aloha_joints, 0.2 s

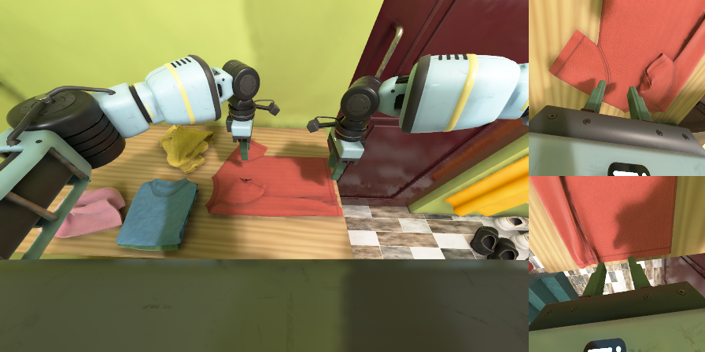R joints 130 37 -119 100 106 -74 -32, 482 -201 70, -14 0 -99, 99 -3 -14, 40. L joints 111 12 -91 68 93 -92 -36, 555 60 69, -15 2 -99, -99 3 15, 40. Torso joints 420. Base. Head 0 56. Camera 178 0 486, 56 0 -83, 0 -100 0
[1.934, 0.216, -1.595, 1.195, 1.627, -1.602, -0.621, 0.36, 2.273, 0.644, -2.072, 1.748, 1.854, -1.284, -0.554, 0.36, 0.420, 0.000, 0.000, 0.000, 0.001, 0.976]

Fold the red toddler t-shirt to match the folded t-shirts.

[1.931, 0.177, -1.590, 1.092, 1.598, -1.580, -0.687, 0.36, 2.254, 0.624, -2.062, 1.684, 1.832, -1.276, -0.586, 0.36, 0.420, 0.000, 0.000, 0.000, 0.001, 0.976]
